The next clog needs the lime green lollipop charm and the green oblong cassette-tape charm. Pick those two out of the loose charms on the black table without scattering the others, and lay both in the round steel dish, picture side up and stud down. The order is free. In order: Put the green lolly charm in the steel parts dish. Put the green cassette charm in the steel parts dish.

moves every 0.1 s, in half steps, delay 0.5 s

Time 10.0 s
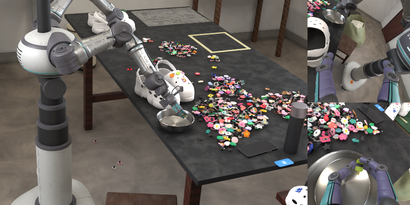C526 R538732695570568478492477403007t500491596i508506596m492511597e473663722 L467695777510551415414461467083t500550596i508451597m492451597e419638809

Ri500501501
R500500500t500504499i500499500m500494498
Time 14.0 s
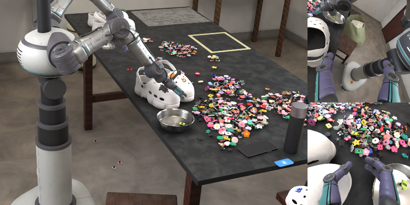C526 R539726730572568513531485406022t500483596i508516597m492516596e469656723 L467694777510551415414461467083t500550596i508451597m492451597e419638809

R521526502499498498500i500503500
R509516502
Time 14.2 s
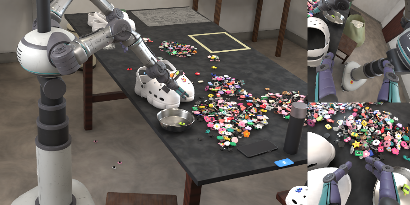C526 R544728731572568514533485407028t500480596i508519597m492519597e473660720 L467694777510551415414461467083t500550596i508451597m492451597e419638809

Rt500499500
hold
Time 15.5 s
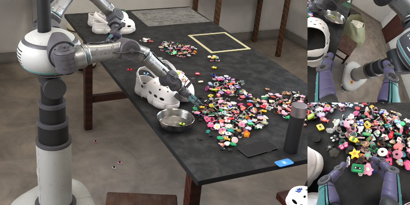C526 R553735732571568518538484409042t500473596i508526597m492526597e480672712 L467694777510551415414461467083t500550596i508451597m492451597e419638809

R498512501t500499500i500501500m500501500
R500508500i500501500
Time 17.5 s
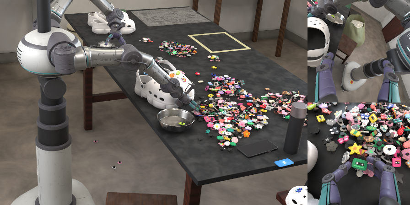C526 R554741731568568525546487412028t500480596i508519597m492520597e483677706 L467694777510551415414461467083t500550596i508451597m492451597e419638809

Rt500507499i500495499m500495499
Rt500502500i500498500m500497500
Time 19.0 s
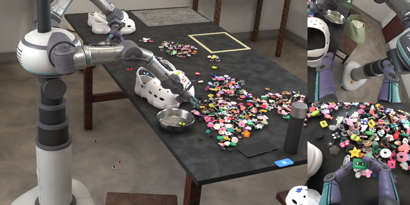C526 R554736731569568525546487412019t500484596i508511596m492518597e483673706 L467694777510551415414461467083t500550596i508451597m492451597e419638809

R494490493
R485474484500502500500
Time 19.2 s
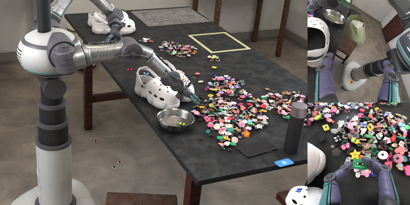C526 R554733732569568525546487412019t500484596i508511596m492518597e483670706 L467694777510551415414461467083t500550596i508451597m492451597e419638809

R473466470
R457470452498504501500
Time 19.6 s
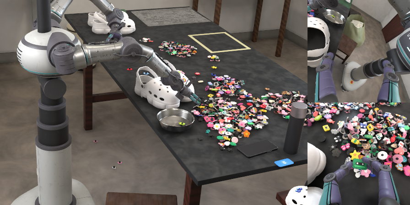C526 R554733731568568525546487412019t500484596i508511596m492518597e483670705 L467694777510551415414461467083t500550596i508451597m492451597e419638809

R436500429
R436506429499504498500t500505499m500493498
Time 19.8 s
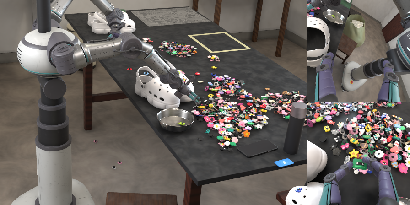C526 R551728728569568525545487412019t500484596i508511596m492518597e482662706 L467694777510551415414461467083t500550596i508451597m492451597e419638809

R443518439
R458538454498502501500i500499500
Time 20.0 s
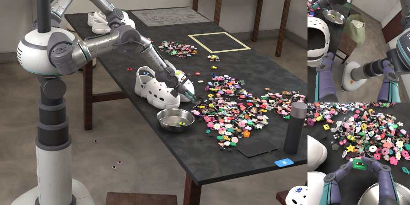C526 R545726721569569523544486411019t500484596i508511596m492518597e479655707 L467694777510551415414461467083t500550596i508451597m492451597e419638809

R473550470498502501500
R487550485m500494499
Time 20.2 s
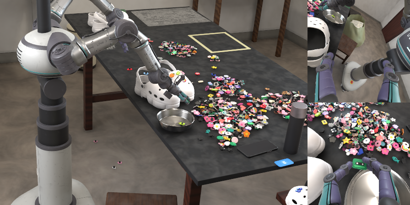C526 R540725716569569522543486411019t500484596i508511596m492517597e478652707 L467694777510551415414461467083t500550596i508451597m492451597e419638809

R496540495t500504499i500501500e511538509
R498528501t500503499m500495499
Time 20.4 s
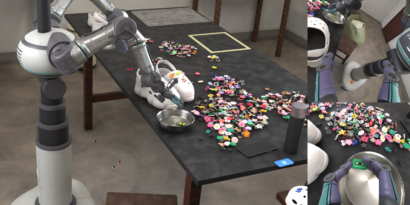C526 R532727707570568521541485410019t500484596i508511596m492517597e477649706 L467694777510551415414461467083t500550596i508451597m492451597e419638809

R498518501t500502499i500502500
R500508500t500502500m500495499
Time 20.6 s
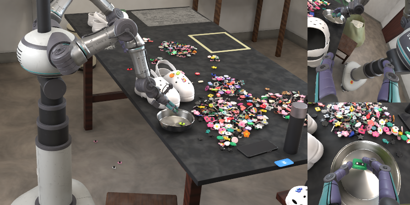C526 R528733703570568520541485410019t500484596i508511596m492517597e479653706 L467694777510551415414461467083t500550596i508451597m492451597e419638809

Rm500494498
Rt500505499i500499500m500493498
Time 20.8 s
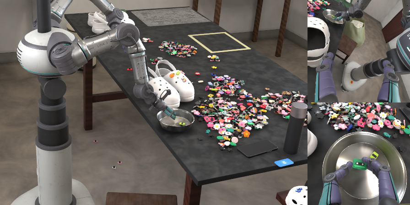C526 R528737703570568520541485410019t500484596i508511596m492518597e480655706 L467694777510551415414461467083t500550596i508451597m492451597e419638809

Rt500506498
Rt500503499i500499500m500497500
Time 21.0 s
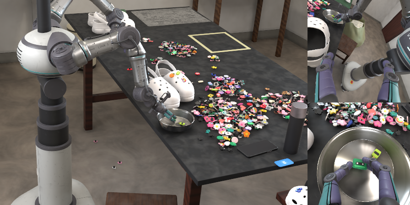C526 R528740703570568520541484410020t500484596i508512596m492518597e480659707 L467694777510551415414461467083t500550596i508451597m492451597e419638809

Rt500499500i500501500m500501500
hold
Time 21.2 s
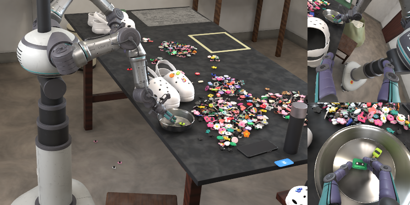C526 R528740703570568520541484410020t500483596i508512596m492518597e481659707 L467694777510551415414461467083t500550596i508451597m492451597e419638809

Rt500498500i500502500m500501500
Ri500502500
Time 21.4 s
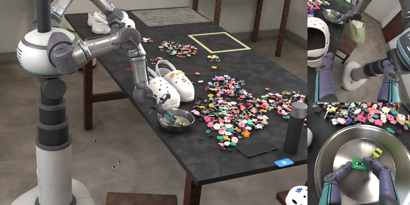C526 R528740703570568520541484410020t500484596i508512596m492517597e481659707 L467694777510551415414461467083t500550596i508451597m492451597e419638809

Rt500498500i500503500m500501500
Rt500495500i500507500m500505500
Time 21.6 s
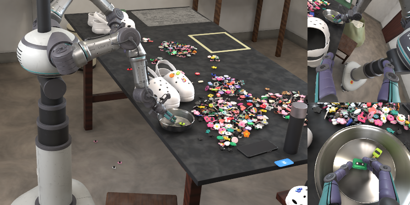C526 R528740703570568520541484410020t500484596i508512596m492518597e481659707 L467694777510551415414461467083t500550596i508451597m492451597e419638809

Rt500494500i500509501m500506500
Rm500504500
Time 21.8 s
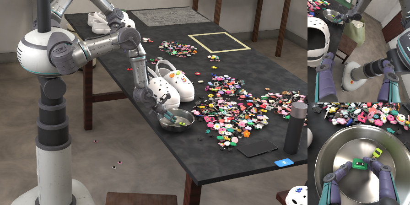C526 R528740703570568520541484410022t500482596i508512596m492519597e481659707 L467694777510551415414461467083t500550596i508451597m492451597e419638809

Rt500496500
Rt500497500
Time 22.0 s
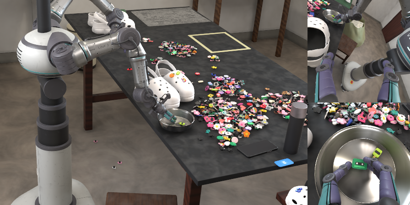C526 R528740703570568520541484410024t500481596i508514596m492519597e481659707 L467694777510551415414461467083t500550596i508451597m492451597e419638809

Rt500497500i500502500
R500494500t500497500i500501500
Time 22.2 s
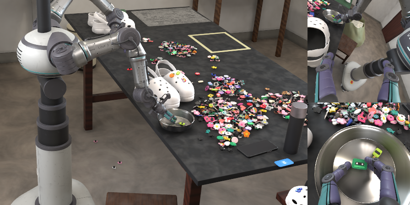C526 R528740703570568520541484410031t500479596i508519596m492522597e481659707 L467694777510551415414461467083t500550596i508451597m492451597e419638809

R500482500
R498466501t500499500
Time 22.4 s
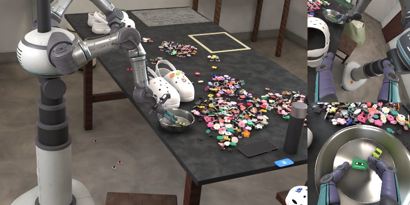C526 R528740703570568520541485410034t500477596i508522597m492524597e481659707 L467694777510551415414461467083t500550596i508451597m492451597e419638809

R496450499t500501500
R486440496t500502500
R473436491
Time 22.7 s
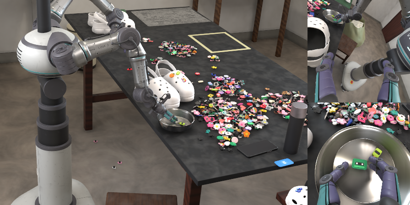C526 R528740703570568520541485410037t500475596i508523597m492524597e481659707 L467694777510551415414461467083t500550596i508451597m492451597e419638809

R457442487
R448456484e466454504
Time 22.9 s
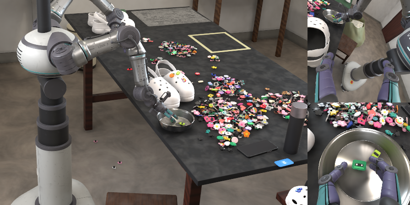C526 R528737703570568520541485410039t500474596i508523597m492524597e480657707 L467694777510551415414461467083t500550596i508451597m492451597e419638809

R448468486
R455476488
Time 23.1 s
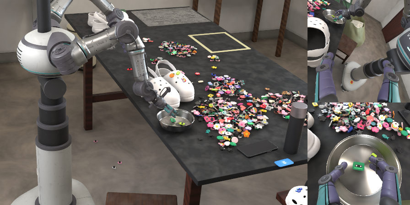C526 R527729702570568520541484410038t500474596i508523597m492524597e477649706 L467694777510551415414461467083t500550596i508451597m492451597e419638809

R470484490
R486494496
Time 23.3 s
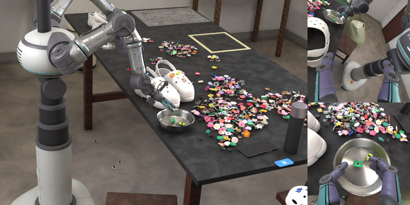C526 R522723701570568520541484410037t500475596i508523597m492524597e474642705 L467694777510551415414461467083t500550596i508451597m492451597e419638809

hold
hold
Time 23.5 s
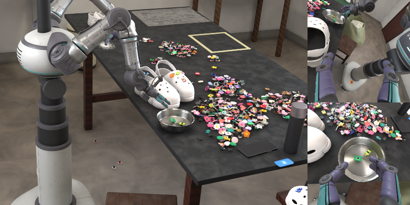C526 R516719699570568520541484410037t500475596i508523597m492524597e470639705 L467694777510551415414461467083t500550596i508451597m492451597e419638809

hold
hold
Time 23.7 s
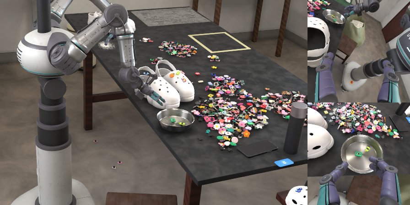C526 R513717698570568520541484410037t500476596i508523597m492524597e468636705 L467694777510551415414461467083t500550596i508451597m492451597e419638809

hold
hold
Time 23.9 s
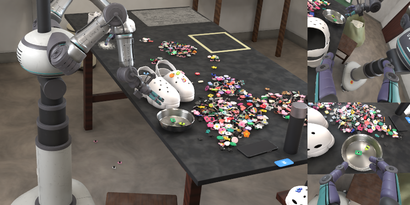C526 R512717698570568520541484410037t500476596i508523597m492524597e468636705 L467694777510551415414461467083t500550596i508451597m492451597e419638809

hold
hold
